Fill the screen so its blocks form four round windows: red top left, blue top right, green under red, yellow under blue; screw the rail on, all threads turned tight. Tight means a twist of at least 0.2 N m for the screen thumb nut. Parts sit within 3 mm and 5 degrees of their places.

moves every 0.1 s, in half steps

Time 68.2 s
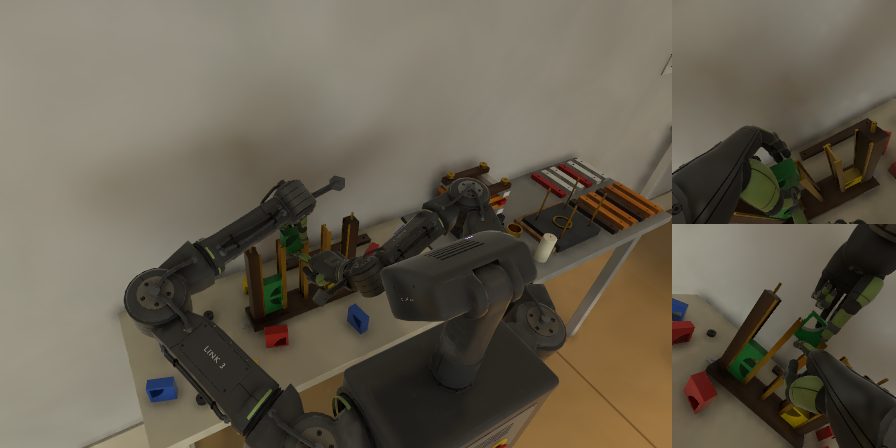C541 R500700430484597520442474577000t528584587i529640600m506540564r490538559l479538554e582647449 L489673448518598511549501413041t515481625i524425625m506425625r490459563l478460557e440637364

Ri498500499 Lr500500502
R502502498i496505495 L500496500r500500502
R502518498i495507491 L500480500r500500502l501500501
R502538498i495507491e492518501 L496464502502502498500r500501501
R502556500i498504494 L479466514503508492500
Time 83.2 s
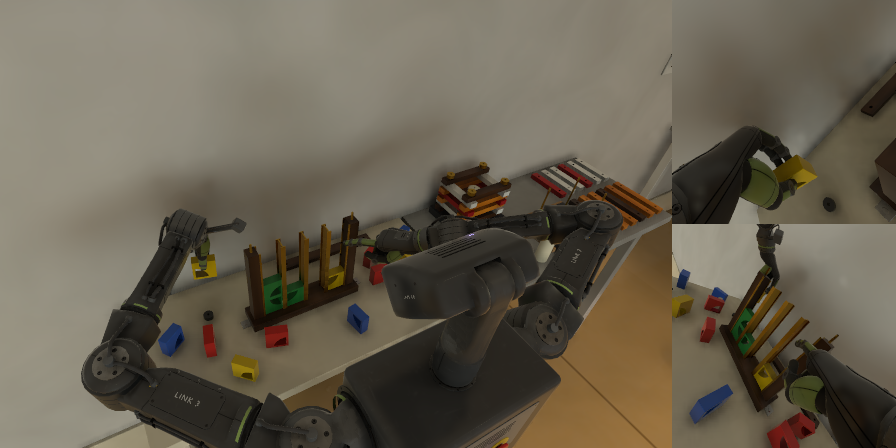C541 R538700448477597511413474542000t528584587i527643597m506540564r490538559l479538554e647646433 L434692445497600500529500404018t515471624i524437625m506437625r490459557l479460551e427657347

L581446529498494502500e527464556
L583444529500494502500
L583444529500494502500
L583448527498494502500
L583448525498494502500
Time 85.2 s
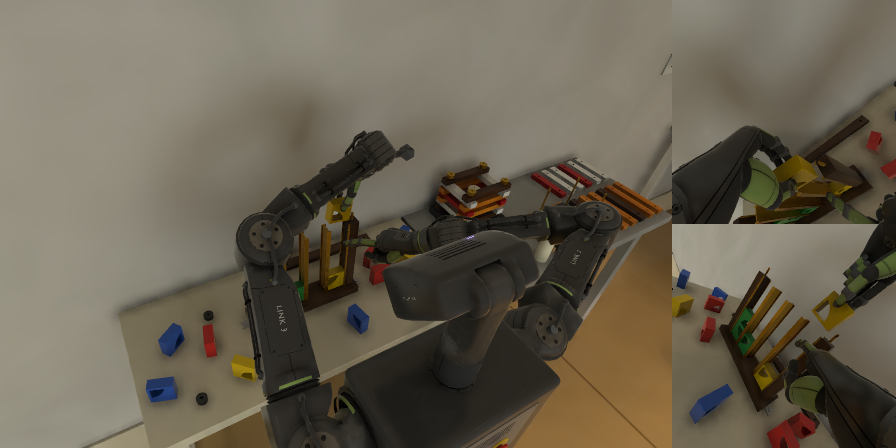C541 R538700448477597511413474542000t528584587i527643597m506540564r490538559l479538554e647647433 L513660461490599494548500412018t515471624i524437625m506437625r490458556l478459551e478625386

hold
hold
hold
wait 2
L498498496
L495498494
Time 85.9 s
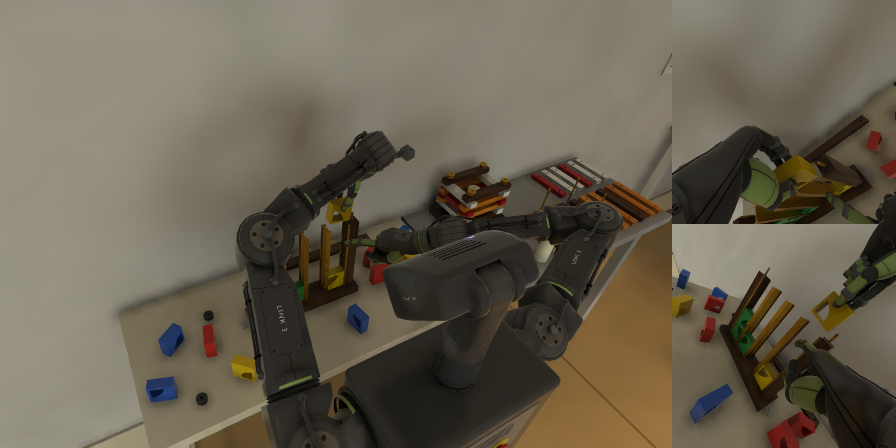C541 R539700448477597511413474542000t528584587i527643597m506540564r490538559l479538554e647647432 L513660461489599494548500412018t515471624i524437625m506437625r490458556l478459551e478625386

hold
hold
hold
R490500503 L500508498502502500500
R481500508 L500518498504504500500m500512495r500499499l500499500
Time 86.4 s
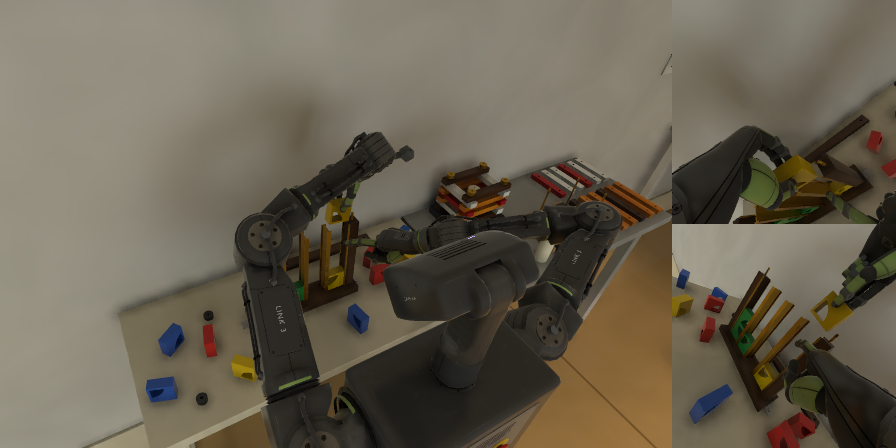C541 R538700449476597511413474542000t528584587i527643597m506540564r490538559l479538554e646647433 L513661461489599495548500412018t515471624i524437625m506437625r490458556l478459551e477625386

R477500512 L498518498
R477498516 L498510498
R481498516 L504506498
R485498511 L506504499
R490496505 L502504498504500496500
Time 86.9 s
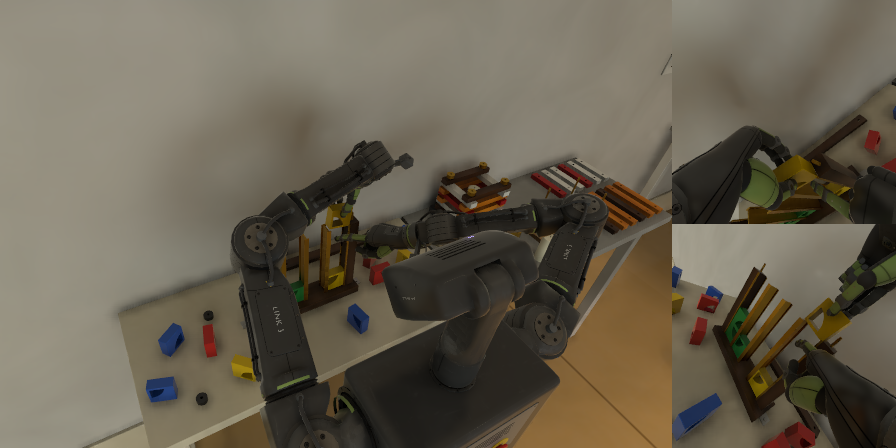C541 R533700453477597511413474542000t528584587i527643597m506540564r490538559l479538554e640645437 L513664462490599496547501412018t515470624i524437625m507437625r490457556l478458551e476627386

L493506493507500489500
L489506491509500485500
R500498496 L489506491507500487500
L493504493505500491500
hold
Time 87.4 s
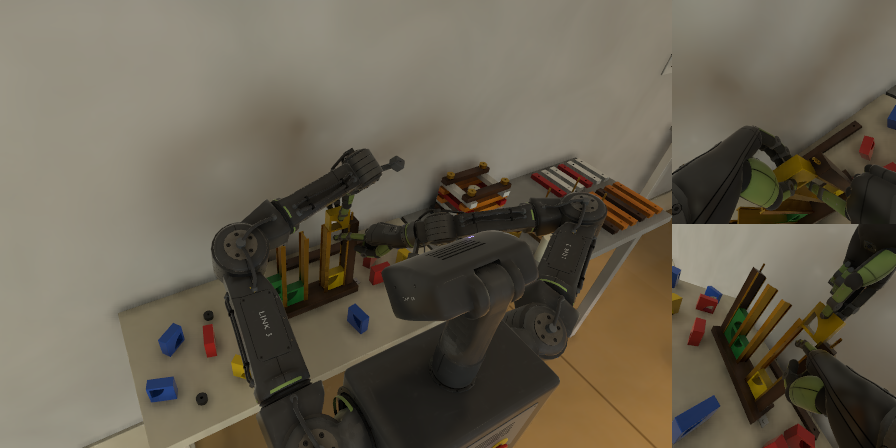C541 R532700453477597511413474542000t528584587i527643597m506540564r490538559l479538554e640645437 L512667461500600502547502412018t515470624i524437625m507437625r490457556l478458551e468630384

hold
hold
hold
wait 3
R498498498
hold
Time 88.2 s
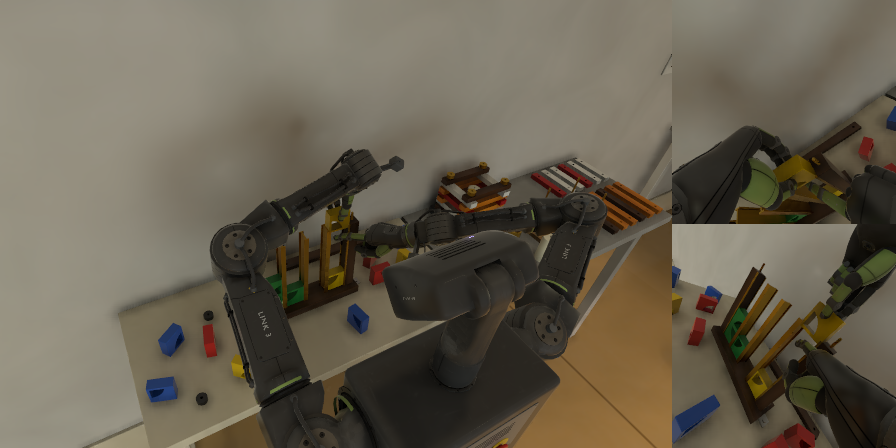C541 R532700453477597511413474542000t528584587i527643597m506540564r490538559l479538554e640645437 L512667461500600502547502412018t515470624i524437625m507437625r490457556l478458551e468630384

hold
Lt504473489
hold
L500504496
L500518496
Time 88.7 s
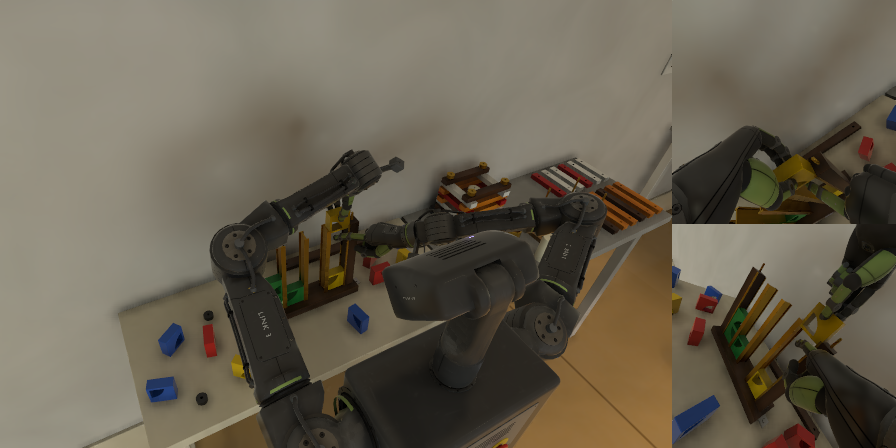C541 R532700453476597511413474542000t528584587i527643597m506540564r490538559l479538554e640645437 L512668461500600502547502412018t516470624i524437625m507437625r490457556l478458551e468630384

L498526498
L498524498e498506502
L500514496
Ri500501499
Ri499502499 L500502496
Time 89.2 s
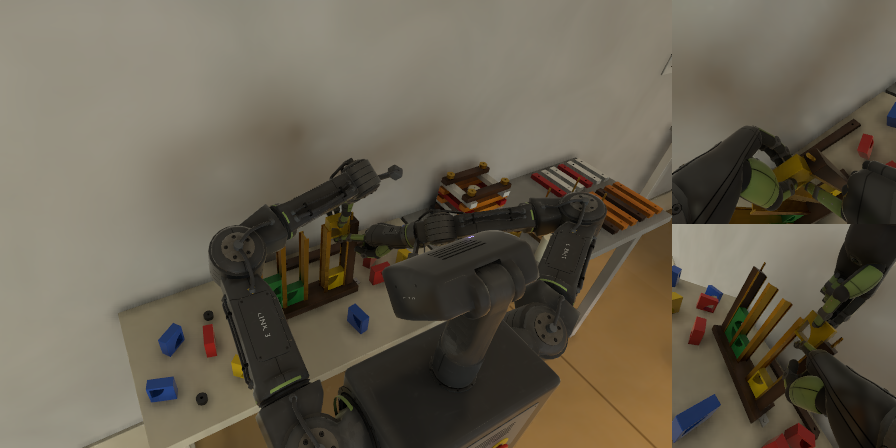C541 R532700453477597511413475542000t528584587i527641600m506540564r490538559l479538554e640645437 L512672461500600503547502412018t516470624i524437625m507437625r490457556l478458551e467632384

Ri498502498
Ri498505495
Ri497503495 Lt502486496i498508498m500507498
Ri498504496 Lt500499500i500501500m500501500
L500498496t500502500i500498500m500498500
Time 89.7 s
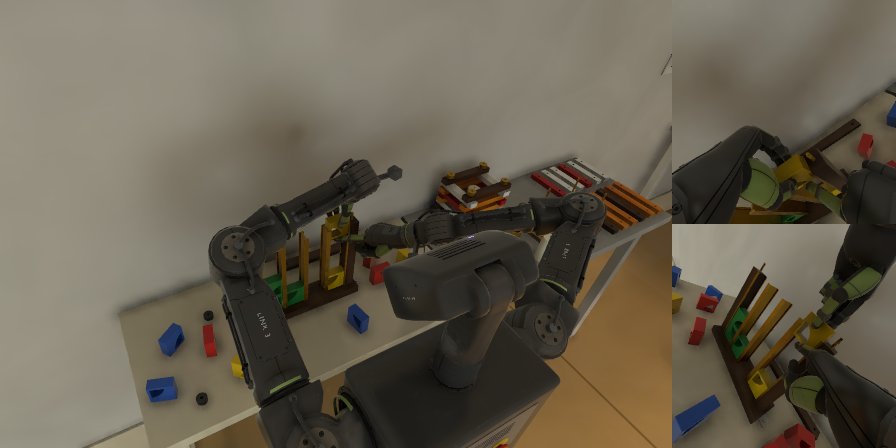C541 R532700453477597511413475542000t528584587i525642599m506540564r490538559l479538554e640645437 L512672461500600502547502412021t516472624i524436626m507436626r490457556l478458551e467632384

Ri500503496 Lt500504500i500496500m500496500
Ri501503496 Lt500508500i500491500m500491500r500501502l500501501
Ri503503496 Lt500508500i499490499m500491499r500502506l501502505
Ri503503496 Lt500505500i500494500m499495500r500501504l501501503
Ri503502496 Li500499500r500502504l501502506
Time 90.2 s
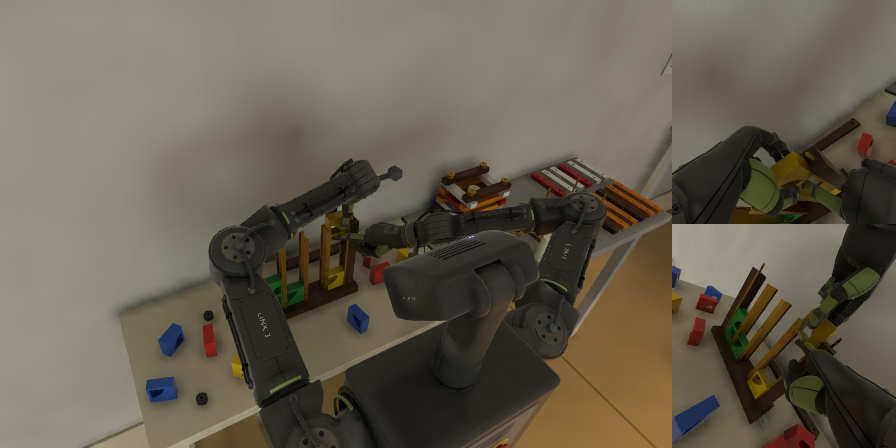C541 R532700453476597511413474542000t528584587i528645595m506540564r490538559l479538554e640645437 L512672461500600502547502412039t515480624i524426625m506427625r490459560l478460554e467632384

Ri501502497 Li500501500r500501505
Ri499500500
R500506496500500498500i496498503 L500488496r500499503l500500502
R502524496499500494500i494495506 L498474496r500500502
R502542496497500490500i494494507e483500510 L488468483500502500500
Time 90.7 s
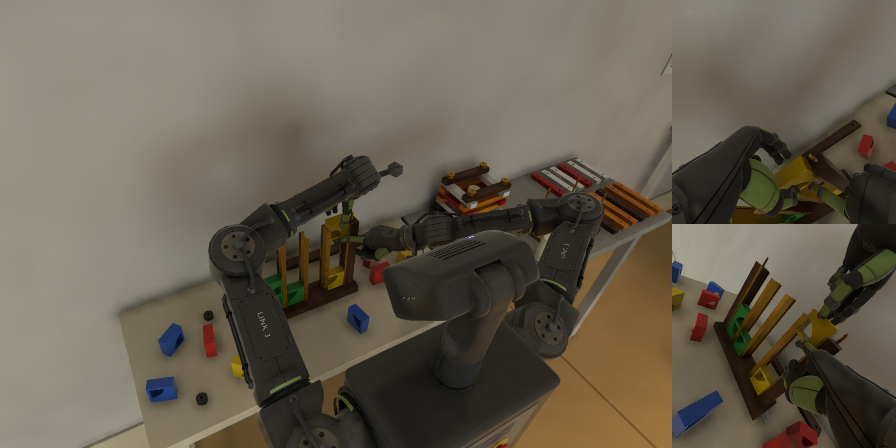C541 R533704453479597510412477542000t528584587i525642598m506540564r490538559l479538554e639645438 L512669460500600502547502412038t515480624i524427625m506427625r490460566l478461559e467631384

R502558496493500489500i497496505 L476472458500504500500r500500501
R502564496493500487500i502500500 L458480436500506500500
R502564496495500486500i505504496 L447492422500506500500e427494446
R502558496495500488500i506505493 L442506415498506500500e424502439
R502548498495500490500i504505494 L442514415498506500500e426510434
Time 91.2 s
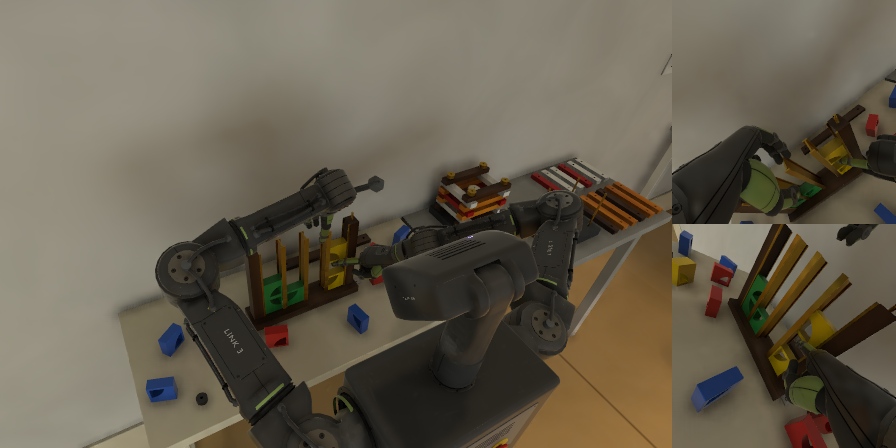C541 R534722452491600504410490543000t528584587i528643597m506540564r490538559l479538554e632648442 L498667442500600502542502409038t515480624i524427625m506427625r490460566l478461559e451629372

R505532493497500492500i502503495 L440520417498506500500e429518430
R511514489i499502498 L439522421498508500500e433524426
R518506482i497499501e521522492 L437528423498508500500e437530419
R524500480i496498503e529524489 L433530428498506500500e442534415
R524494478i497496504 L432534432498506498500e448540410
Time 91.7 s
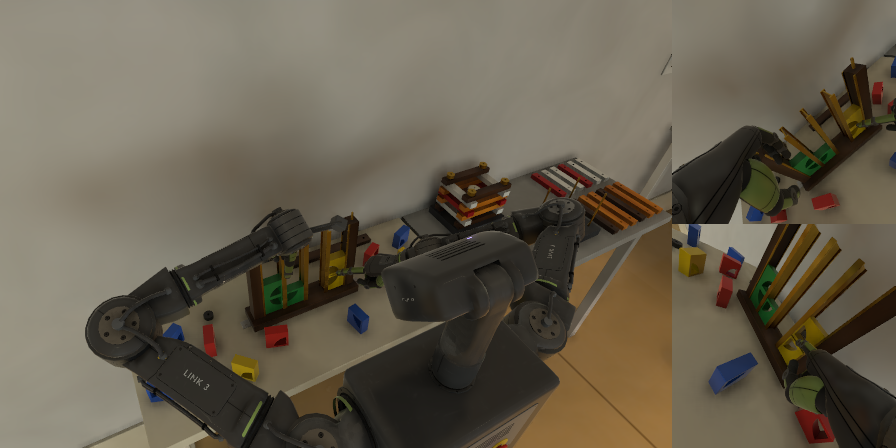C541 R538725449493600503410493543000t528584587i526644596m506540564r490538559l479538554e635652441 L481675421500600502536502407038t515480624i524427625m506427625r490460566l478461559e432636350

R520486476i499498502 L430536434498508498500e455542404
R518472474500498502500i501500500 L428538436498508500500e463544401
R516454478501494506500 L426540440498506500500e471544398
R510440495499486508500 L427542442500506500500e483542397
R498432522497480508500e522486482 L427542444500506500500
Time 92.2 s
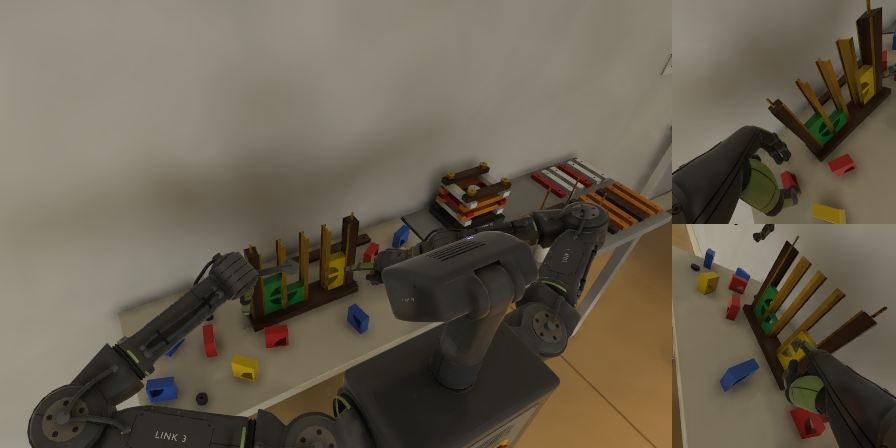C541 R542714445489599502407489536000t528584587i527643597m506540564r490538559l479538554e643650436 L460687405501600501530501404038t515480624i524427625m506427625r490460566l478461559e423648322

R493432531499486512500e521498484 L425540447498506500500
R493444517501496512500 L423540449498506500500
R498456496505508512500 L423540447500506500500
R498466482509516511500 L423538447500506500500
R497476486511518509500 L423540447500504502500
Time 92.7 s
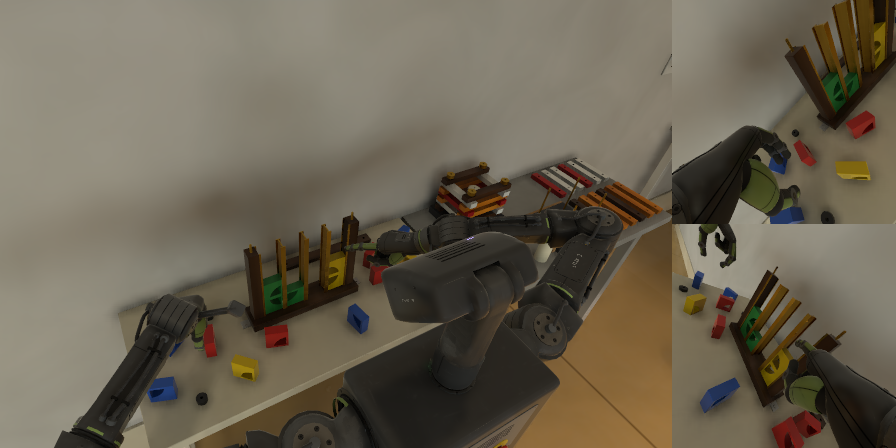C541 R540701447478597508411477539000t528584587i527643597m506540564r490538559l479538554e648650432 L439698391501600500524500403038t515480624i524427625m506427625r490460566l478461559e425658295

R492484501507512505500 L425544449500504502500
R491494507504506504500 L430552454500506500500
L438562461
L455558470500504502500
L478544484
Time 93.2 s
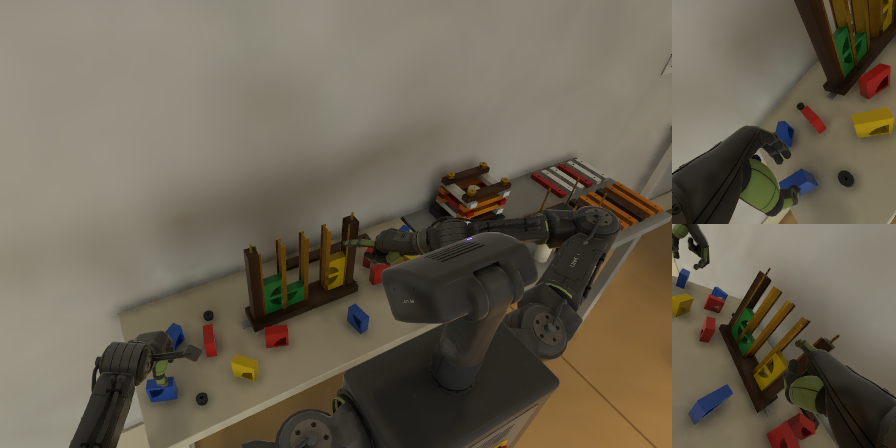C541 R538700448476596512413474542000t528584587i527643597m506540564r490538559l479538554e647650433 L422713381500600500520500402038t515480624i524427625m506427625r490460566l478461559e431661281

L493528495
L498514498
L500504500
hold
hold
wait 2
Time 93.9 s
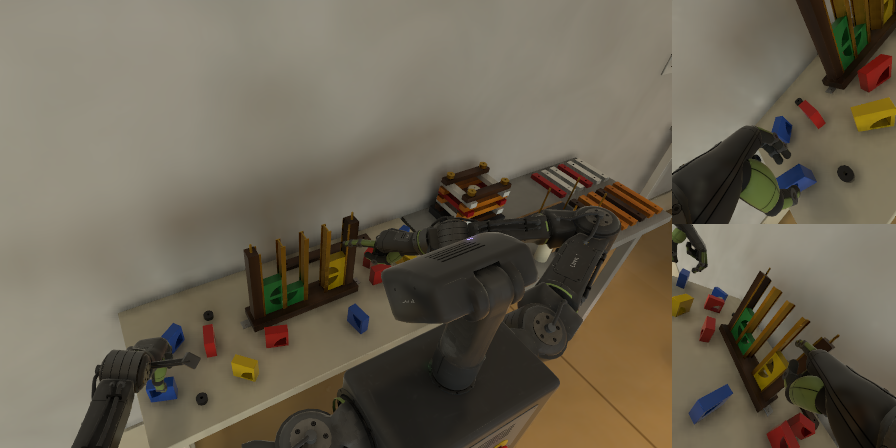C541 R538700448476596512413474542000t528584587i527643597m506540564r490538559l479538554e647650433 L422717380500600500520500402038t515480624i524427625m506427625r490460566l478461559e432661281

hold
R502500502 L502498504
R504500504
hold
L502498500
hold
L502500500
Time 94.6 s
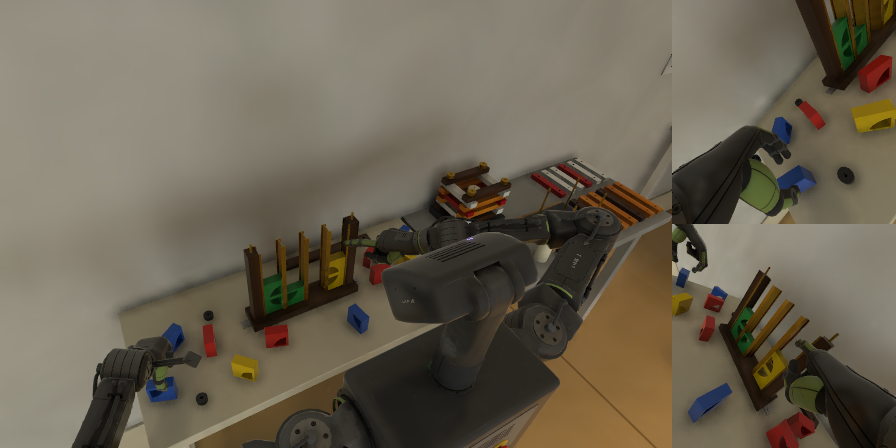C541 R539700448476596512413474542000t528584587i527643597m506540564r490538559l479538554e648650432 L422716381500600500520500402038t515480624i524427625m506427625r490460566l478461559e431661281

L500510500500502500500
L500522502500504500500
L500530502
L500530502498502500500
L502526502
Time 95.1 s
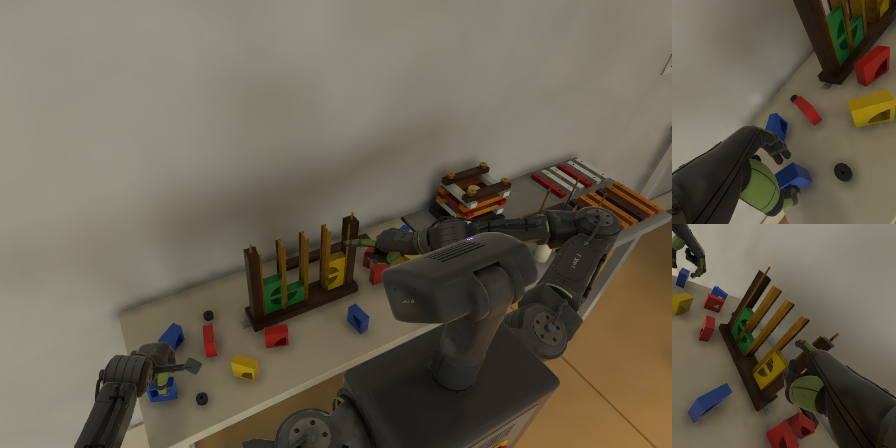C541 R539700448476596512413474542000t528584587i527643597m506540564r490538559l479538554e648650432 L422723381500600500518500402038t515480624i524427625m506427625r490460566l478461559e431662283

L502522500
L502512498
hold
L500498500
hold
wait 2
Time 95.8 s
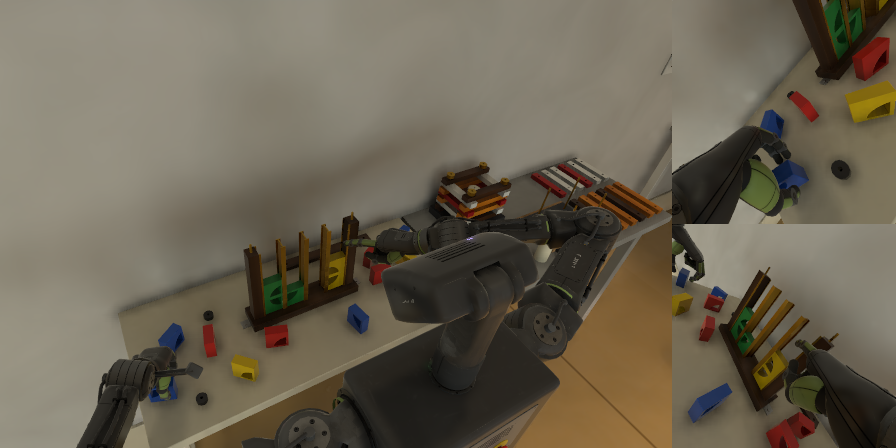C541 R539700448476596512413474542000t528584587i527643597m506540564r490538559l479538554e648650432 L422726381500600499518499402038t515480624i524427625m506427625r490460566l478461559e430662283

L502498500t500490500i500510500m500511500
Lt500489500i500511500m500512500
Lt499489500i500512500m500511499
Lt500497500i500505500m500503499
Lt500496499i499501500m500503499
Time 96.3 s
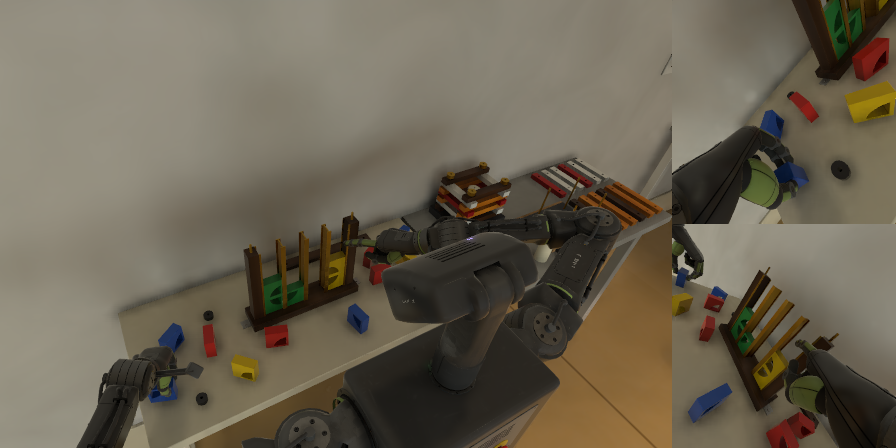C541 R539700448476596512413474542000t528584587i527643597m506540564r490538559l479538554e648650432 L422726381500600500518499402021t515473625i524437626m506437626r490460566l478461559e430662283

Lt501485495i498505497m500508496r500500498l501500498
Lt503475491i498511496m500512495r500500497
Lt503473490i498513495m499514494l501499497
L500492500t502473490i498514496m499515494r500500497
L500476500t502474490i498514495r500500497l501500498
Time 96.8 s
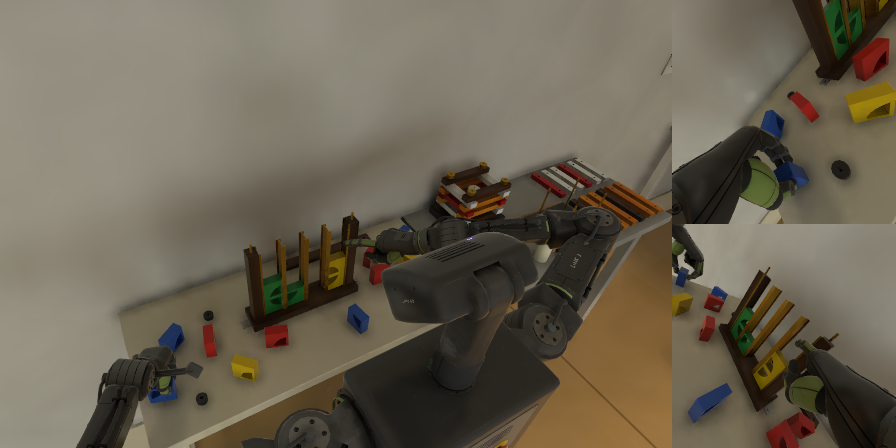C541 R539700448476596512413474542000t528584587i527643597m506540564r490538559l479538554e648650432 L422725381500600499518499402018t516471624i523437625m506438625r490460562l479460556e430662283

L502456502l500500498
L506442503r500500497l500500498
L517430513500498502500
L534420525500496502500r500499497l500499498
L552418538500494502500
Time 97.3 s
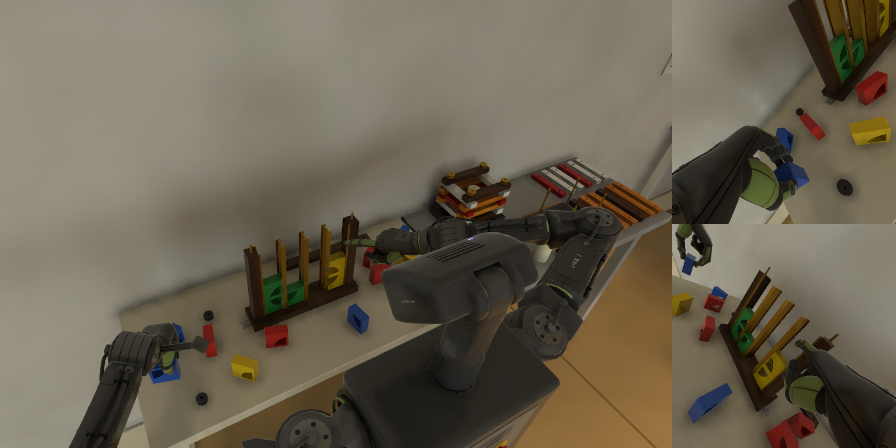C541 R539700448476596512413474542000t528584587i527643597m506540564r490538559l479538554e648650432 L427707385499600500520500402018t516471624i523437625m506438626r490460559l479460553e430661284

L564428544500494502500
L571438550498494502500r500499498l500499498e476480568
L573444554498492502500e475470581
L575448557500492502500
L577452557500494502500r500499499
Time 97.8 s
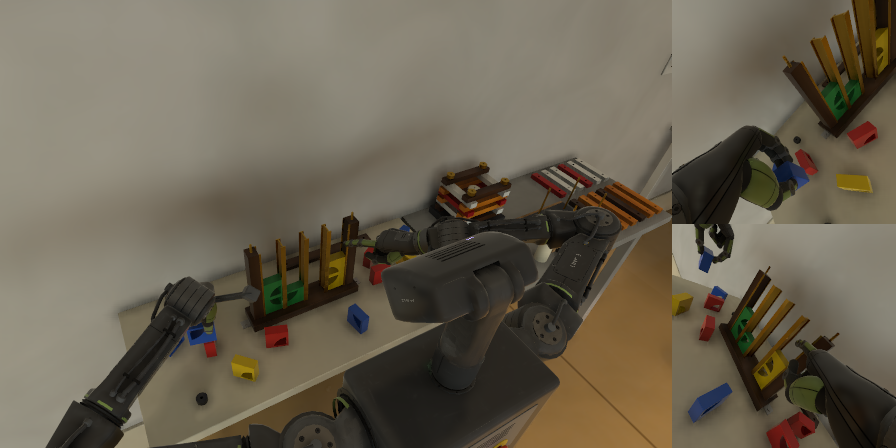C541 R539700449476596512413474542000t528584587i527643597m506540564r490538559l479538554e648650432 L447691399497600499527500404018t516471624i523437625m506438626r490458556l478458551e424655303

L579452557498494502500
L577452555498492502500
L577452557500492502500
L575454557500494502500e522452606
L576454559500494502500e534446605
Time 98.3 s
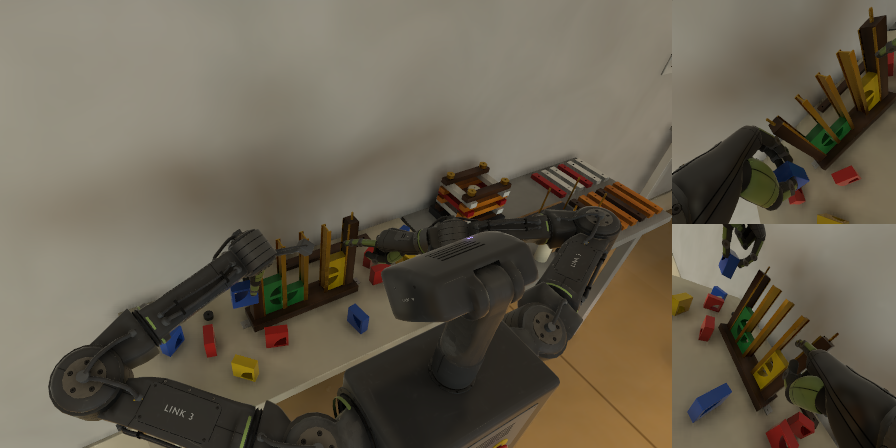C541 R539700449476596512413474542000t528584587i527643597m506540564r490538559l479538554e648650432 L468679415495600498533500406018t516471624i523437625m506438626r490458556l478458551e425644334

L576454559500492502500e543448603
L574454560500492502500
L572454562500494502500
L572456564498494502500
L570456564500494502500
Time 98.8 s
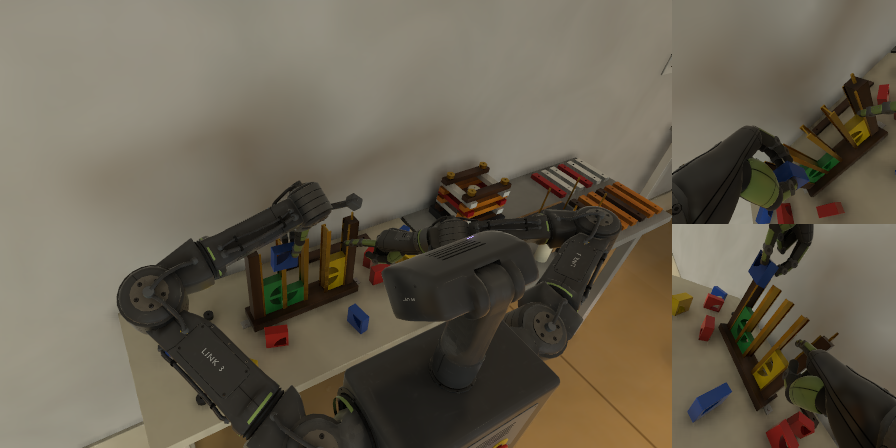C541 R539700449476596511413474542000t528584587i527643597m506540564r490538559l479538554e648650432 L489667433493600496540499408018t516471624i523437625m506438626r490458556l478458551e440631361

L568458566500494502500e579464571
L566460568500494502500e584466565
L567462570500494502500e590474562
L565466572500494504500e596482558
L563474571502494504500e599490553
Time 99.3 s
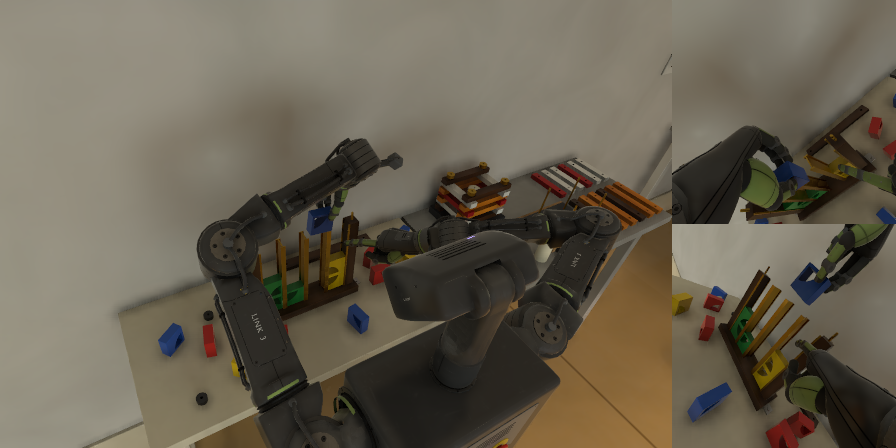C541 R539700449476596511413474542000t528584587i527643597m506540564r490538559l479538554e648650432 L508657453490599494545499411018t516471624i523437625m506438626r490458556l478458551e465623379

L558488569502494502500e597500548
L545504556500496502500
L525518532500496502500
L509522511
L500514502
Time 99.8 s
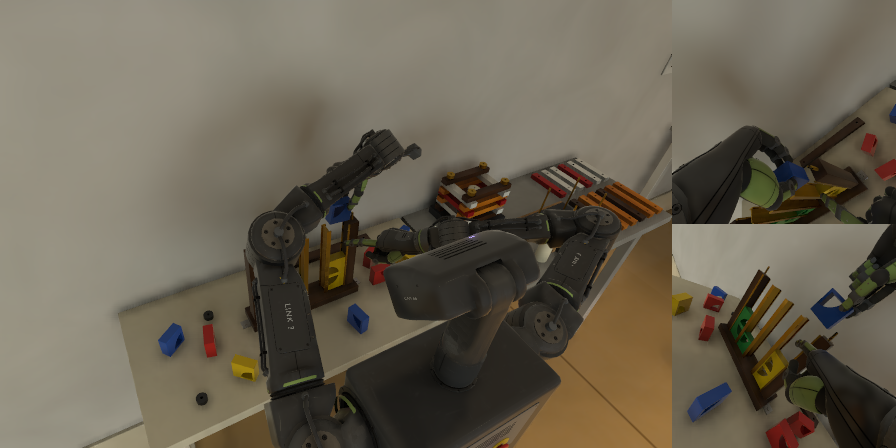C541 R539700449476596511413474542000t528584587i527643597m506540564r490538559l479538554e647650433 L517660463489599494548500412018t516471624i523437625m506438626r490458556l478458551e482625387

hold
L500500498
hold
hold
hold
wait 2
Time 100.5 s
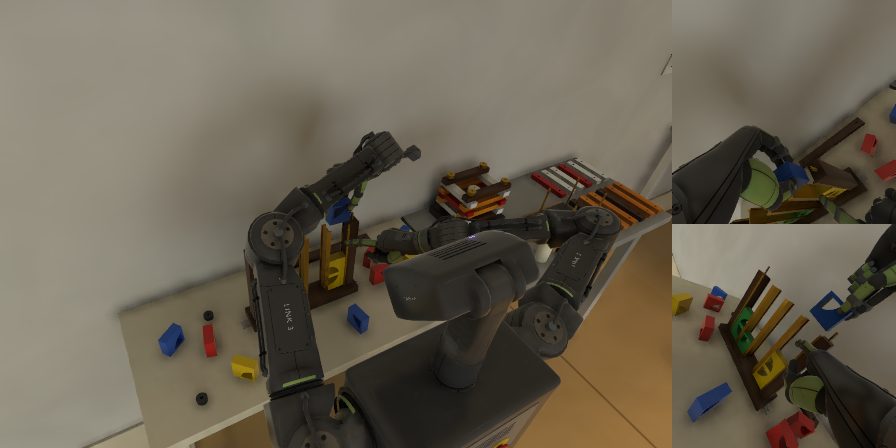C541 R539700449476596511413474542000t528584587i527643597m506540564r490538559l479538554e648650433 L517661463489599494548500412018t516471624i523437625m506438626r490458556l478458551e482626387

L497496494
L497496492
Lt501474490i499513496r499499500
hold
hold
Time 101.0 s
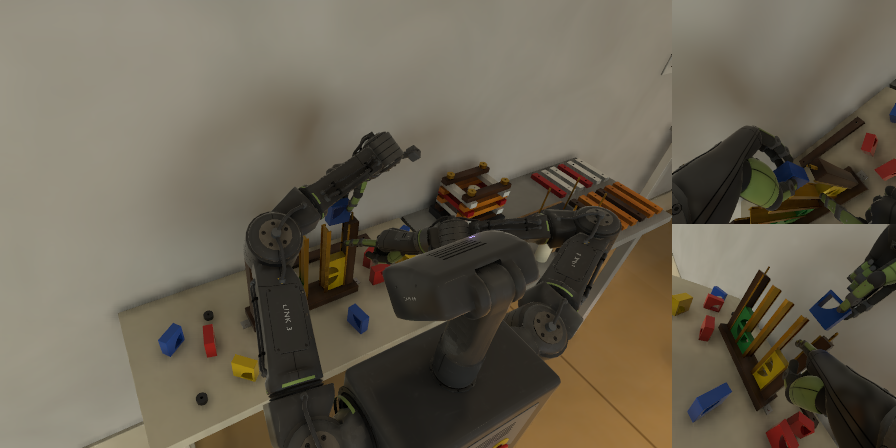C541 R539700449476596511413474542000t528584587i527643597m506540564r490538559l479538554e648650433 L517661463489599494548500412018t515471624i524437625m506437626r490457556l478458551e481626387

R490498501 L500506502498498502500
R478496506 L502514504496498504500
R475496510 L502516502496500504500
R477498514 L500510500
R479498514 L502506498
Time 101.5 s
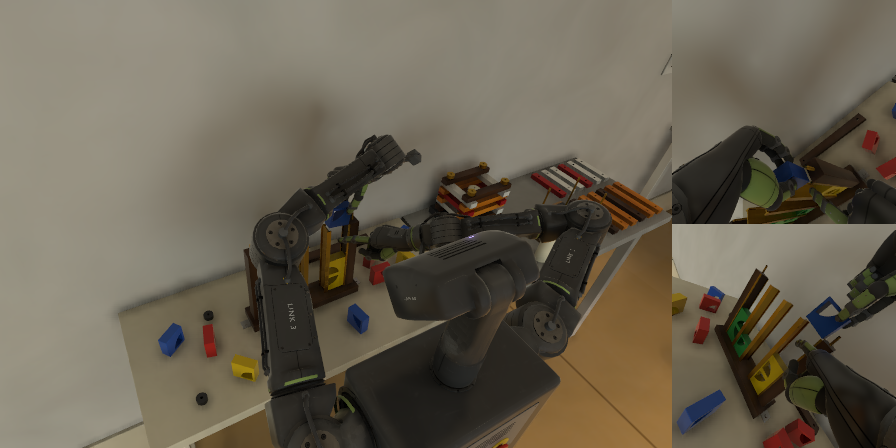C541 R534700452476597511413474542000t528584587i527643597m506540564r490538559l479538554e643649436 L517664464487599492549499413018t515471624i525437625m506437626r490457556l478458551e484627389

R483496510500500500500 L504504498
R490496503 L500504496503500494500
L493504495507500487500
R498498498 L489504493509500487500
L491504491509500487500
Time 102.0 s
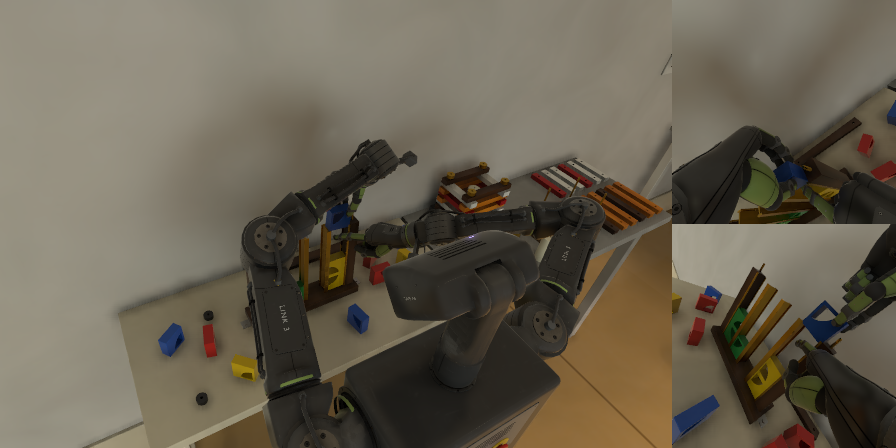C541 R532700453476597511413474542000t528584587i527643597m506540564r490538559l479538554e640648437 L516666464493600496549500413018t515471624i525437625m506437626r490457556l478458551e478629388

L493502493t502475491i497512496m499514494
hold
L500498498500500498500
hold
hold
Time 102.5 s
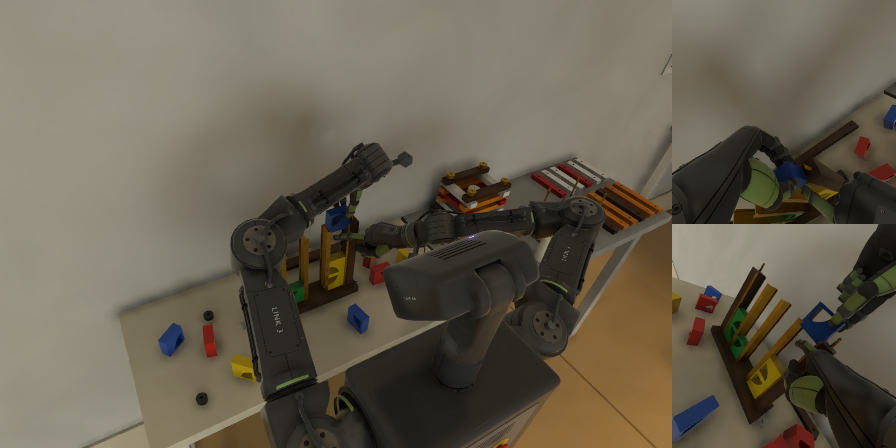C541 R532700454476597511413474542000t528584587i527643597m506540564r490538559l479538554e640648437 L516667463498600498548499413018t515471624i523437625m506437626r490457556l478458551e475630387

hold
hold
hold
R497496494
hold
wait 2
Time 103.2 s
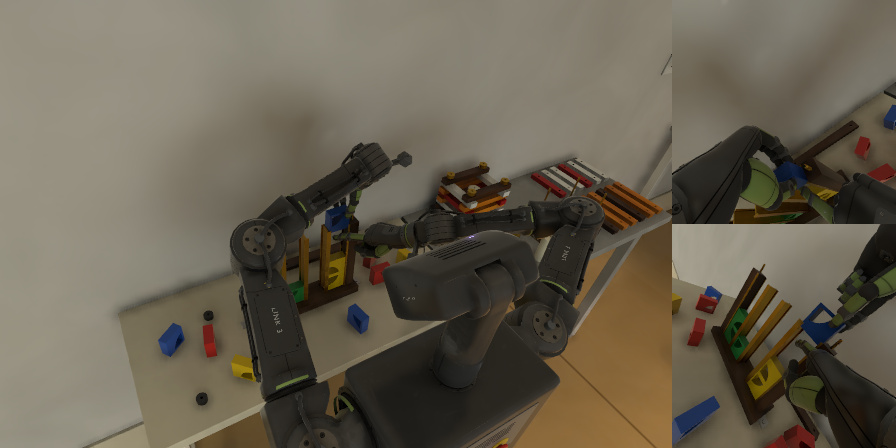C541 R532700453476597511413474542000t528584587i527643597m506540564r490538559l479538554e640648438 L516666463498600498548499413018t515471624i523437625m506437626r490457556l478458551e475630387

L500510496
L500522496
L500524496e498506502
L500520496
L500512496
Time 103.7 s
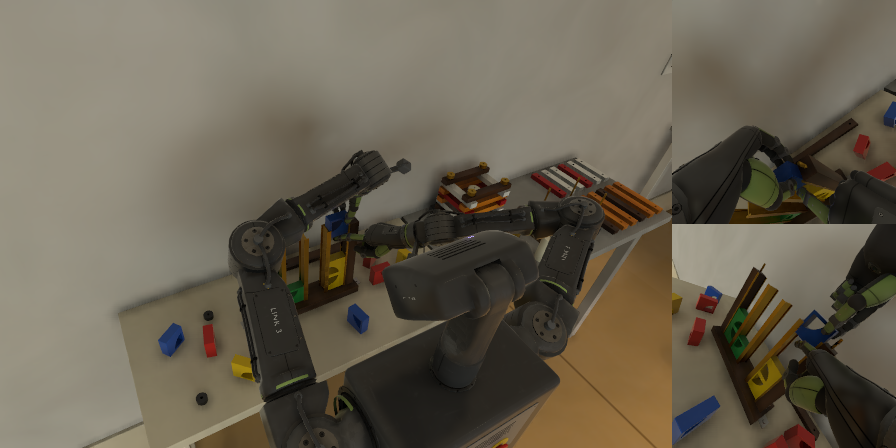C541 R532700453477597511413474542000t528584587i527642599m506540564r490538559l479538554e640648438 L516671463498600498549499413018t515470624i523437625m506437626r490457556l478458551e474631387

Ri500503497
Ri499505494
Ri498507492
Ri497506493 Lt502480494i499510497m500511496
Lt501493498i500503499m500504498
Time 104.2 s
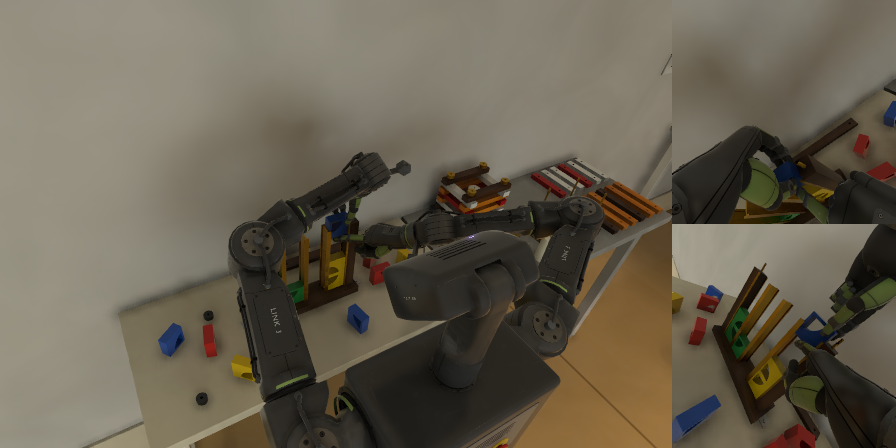C541 R532700453477597511413474542000t528584587i527644597m506540564r490538559l479538554e640648438 L516672464498600498548499413018t515471624i524437625m506437626r490457556l478458551e474631387

Ri496503495 Lt500501500i500499500m500499500
Ri496503495 Lt500503500i500497500m499497500
Lt500505500i499495500m500495500
Ri499503495 Lt500509500i500490500m500489499r500502503l500501504
Ri502503496 Lt500506500i500492500m500492499r500502506l500501503
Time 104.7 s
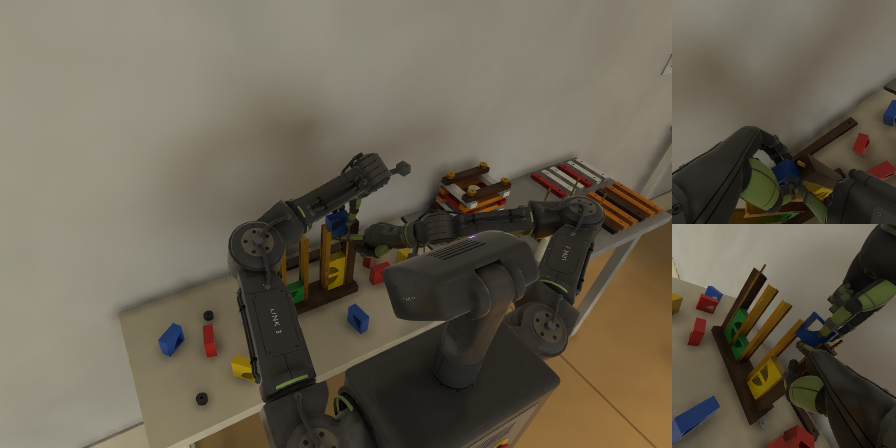C541 R532700453476597511413474542000t528584587i524644596m506540564r490538559l479538554e640648438 L516672463498600498549499413031t515476624i523431625m506431626r490458557l478459551e474632387

Ri505503496 Li500496500m500496500r500501504l501502506
Ri507503496 Lr500500502l500500503
Ri506503496 Lr500500502l500500503
R500500496i504503495 L498494496l500500502
R500516496i499503495 L498486496r500500502
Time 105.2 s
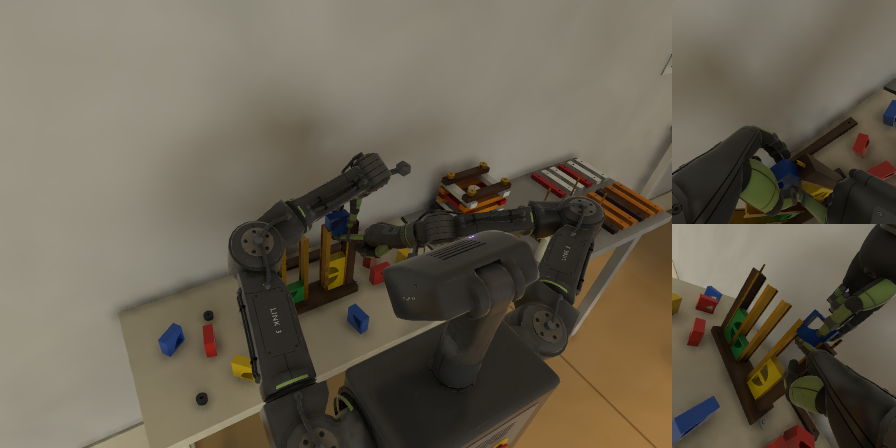C541 R532700453476597511413474542000t528584587i532647592m506540564r490538559l479538554e640648438 L516672463498600498549499413038t515480624i523427625m506427626r490459562l478460557e474631387

R500536496i494503495 L500480496r500500502
R500550498i494502498 L502486498r500500502l501500501
R502554498i495502497e495518507 L500494498r500500502
R502546496e494518505
R503532494i500498503 Lr500501501l500501501
